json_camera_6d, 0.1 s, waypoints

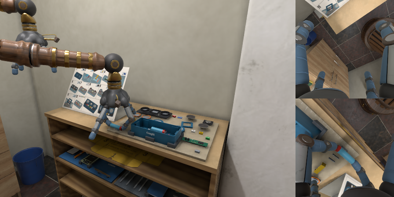R -143 126 774, -1 96 29, -87 -15 46, 62, tips 0 -40 170, 146 0 157, 0 41 171, -146 0 157. L -569 -154 867, -1 96 29, 95 10 -29, 195, tips 0 110 179, 110 0 179, 0 -110 179, -110 0 179. Camera 373, 1 -96 -29
{"right": {"position": [-0.143, 0.126, 0.774], "rotation": [-0.487, 0.254, -0.835, -0.873, -0.151, 0.464], "gripper": 0.062, "thumb": [0.000, -0.040, 0.170], "index": [0.146, 0.000, 0.157], "middle": [0.000, 0.041, 0.171], "ring": [-0.146, 0.000, 0.157]}, "left": {"position": [-0.569, -0.154, 0.867], "rotation": [0.302, -0.275, 0.913, 0.953, 0.095, -0.286], "gripper": 0.195, "thumb": [0.000, 0.110, 0.179], "index": [0.110, 0.000, 0.179], "middle": [0.000, -0.110, 0.179], "ring": [-0.110, 0.000, 0.179]}}

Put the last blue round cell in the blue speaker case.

{"right": {"position": [-0.143, 0.126, 0.775], "rotation": [-0.488, 0.254, -0.835, -0.873, -0.152, 0.464], "gripper": 0.047, "thumb": [0.000, -0.038, 0.171], "index": [0.143, 0.000, 0.159], "middle": [0.000, 0.037, 0.172], "ring": [-0.145, 0.000, 0.159]}, "left": {"position": [-0.569, -0.154, 0.866], "rotation": [0.302, -0.276, 0.912, 0.953, 0.096, -0.286], "gripper": 0.195, "thumb": [0.000, 0.110, 0.179], "index": [0.110, 0.000, 0.179], "middle": [0.000, -0.110, 0.179], "ring": [-0.110, 0.000, 0.179]}}
